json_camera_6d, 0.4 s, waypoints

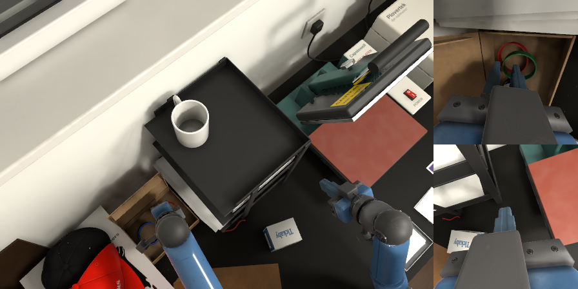R 289 109 1000, -39 -30 87, 83 -52 20, 0. L -153 199 1098, -23 -3 97, 47 87 13, 22. Camera 1891, 0 -35 -94
{"right": {"position": [0.289, 0.109, 1.000], "rotation": [-0.390, -0.800, -0.456, 0.833, -0.518, 0.196], "gripper": 0.000}, "left": {"position": [-0.153, 0.199, 1.098], "rotation": [0.850, -0.493, 0.187, 0.475, 0.870, 0.135], "gripper": 0.022}}

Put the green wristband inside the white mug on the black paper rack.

{"right": {"position": [0.289, 0.109, 0.999], "rotation": [-0.390, -0.800, -0.456, 0.833, -0.517, 0.197], "gripper": 0.000}, "left": {"position": [-0.159, 0.197, 1.124], "rotation": [0.850, -0.493, 0.188, 0.473, 0.870, 0.140], "gripper": 0.022}}
